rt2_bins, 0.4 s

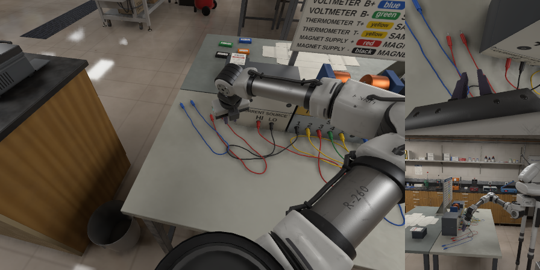R 774 26 91, 34 -6 -94, 40 -89 20, 22. Base. Head 12 49. Camera 247 16 594, 65 14 -75, 21 -98 0

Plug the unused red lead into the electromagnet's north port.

0 183 157 112 112 137 150 203 128 128 128 128 128
